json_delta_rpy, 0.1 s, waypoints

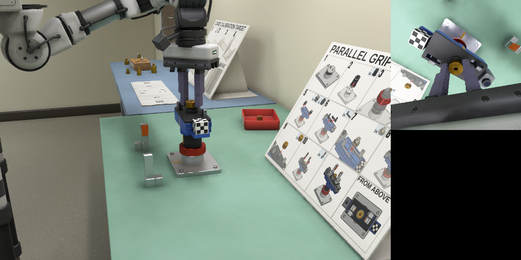R 541 -361 152, 0 0 -100, -58 82 0, 25. Base. Camera 179 -1156 367, 40 86 -31, 90 -43 -2

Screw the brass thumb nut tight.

{"arm": {"position": {"x": 0.1, "y": -0.2, "z": -0.3}, "rotation": {"roll": 0.0, "pitch": 0.0, "yaw": -16.5}, "grip": 0.00}, "base": {"forward": -0.7, "left": -0.3, "turn_left": 0.0}}
